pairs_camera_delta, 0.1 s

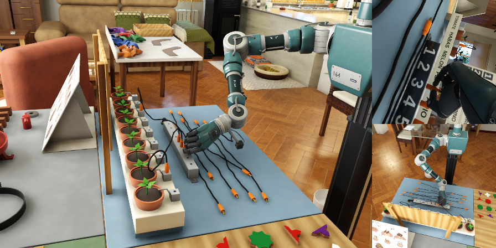R -9 83 1137, -88 27 39, -26 41 -87, 3, tips 17 34 105, 18 60 108, 6 45 63, -10 43 56, -22 42 50. Base. Camera 1414, 5 -91 -42

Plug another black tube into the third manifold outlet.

position x=+23 y=-20 z=-16 rotation rx=-0.4 ry=+1.5 rz=+0.2 grip=+7 thumb thumb_x=+0 thumb_y=-5 thumb_z=+1 index index_x=-1 index_y=+6 index_z=-1 middle middle_x=+0 middle_y=-1 middle_z=+5 ring ring_x=+0 ring_y=-1 ring_z=+2 little little_x=+0 little_y=-1 little_z=+1 | base forward=+0 left=+0 turn_left=+0.0
